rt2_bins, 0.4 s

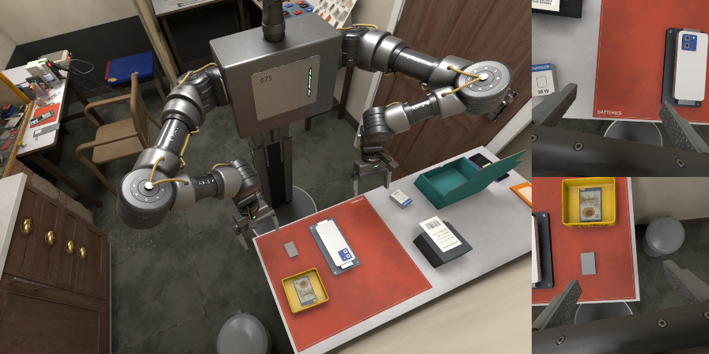R 419 -224 159, 40 6 -91, 15 -99 0, 110. L 404 204 161, 41 -5 -91, -13 -99 0, 110. Base. Camera 744 -252 940, -57 13 -81, 35 93 -9

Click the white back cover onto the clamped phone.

1 128 128 128 128 128 128 1 128 128 128 128 128 128 0 128 128 128
